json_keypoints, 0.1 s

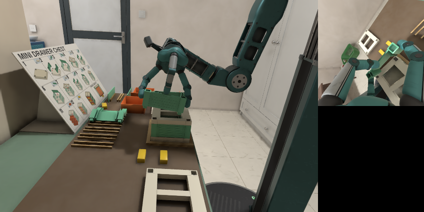R 303 313 192, -20 75 -63, 36 -54 -76, 94, tips 0 15 135, 66 38 151, -65 38 152. Base. Camera 138 769 345, 35 -86 -38, -92 -40 5
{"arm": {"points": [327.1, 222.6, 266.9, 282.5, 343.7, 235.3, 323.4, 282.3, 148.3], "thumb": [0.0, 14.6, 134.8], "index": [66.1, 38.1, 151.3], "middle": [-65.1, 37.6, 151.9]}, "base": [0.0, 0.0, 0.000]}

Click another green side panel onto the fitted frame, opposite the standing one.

{"arm": {"points": [321.3, 214.4, 252.9, 276.2, 330.3, 215.4, 301.9, 272.7, 138.4], "thumb": [0.0, 14.8, 134.5], "index": [53.7, 30.9, 153.8], "middle": [-49.6, 28.5, 154.4]}, "base": [0.2, 0.0, 0.000]}
